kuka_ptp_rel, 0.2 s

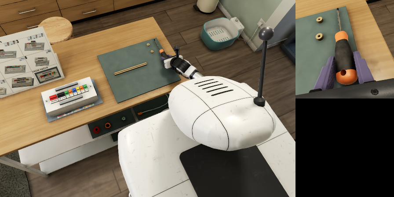R joints 98 79 -106 112 -134 31 34, 750 -278 29, 79 1 -61, 1 -100 0, 33. Torso joints 644. Base. Camera 74 230 1118, 38 -24 -89, -40 -91 8

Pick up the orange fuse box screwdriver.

PTP_REL {A1 -1.08, A2 4.92, A3 1.19, A4 2.97, A5 0.12, A6 2.96, A7 0.51}
GRIP(29.3)
